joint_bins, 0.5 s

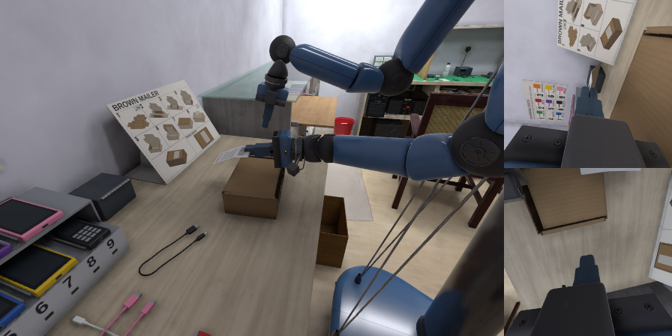R joints -13 17 94 0 -98 -87, 564 -102 995, 21 5 -98, 96 17 22, 0. L joints -38 1 73 83 48 -163, 564 45 965, 98 17 -10, -9 -2 -100, 0. Torso joints 809. Base. Camera 318 608 1266, 34 -79 -51, -93 -37 -3

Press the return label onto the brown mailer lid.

115 157 69 124 141 141 0 94 120 124 133 162 138 0 128 128 128 128
